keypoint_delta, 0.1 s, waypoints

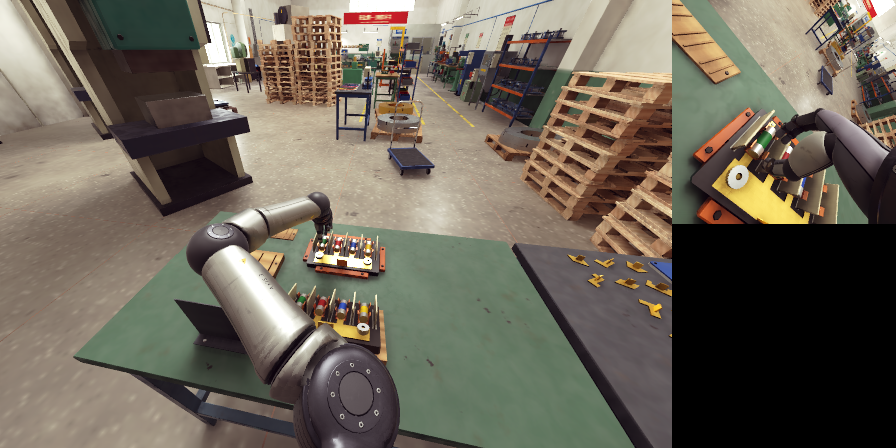R -48 517 593, -1 100 -8, 18 8 98, 32, tips 13 17 104, 20 62 105, 5 62 105, -8 33 55. Base. Head -80 38. Camera 1456, 0 62 79, 100 0 0

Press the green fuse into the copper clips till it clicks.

R498518500499500496500500505t500500500i500500500m500500500r500501501 B501500500 E501500
